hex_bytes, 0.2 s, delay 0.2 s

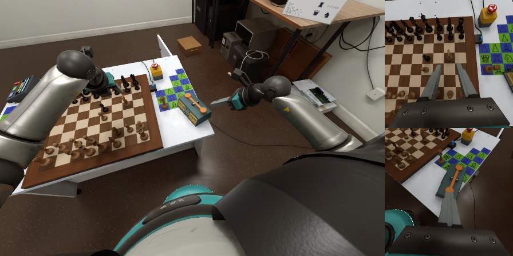R 90 400 361, -57 71 41, 60 3 80, 0. L -321 374 400, -22 83 51, 92 0 38, 38. Camera 546, 0 85 52, 100 0 0

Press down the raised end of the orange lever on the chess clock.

7F980280A800800800FE8800800800800800800866
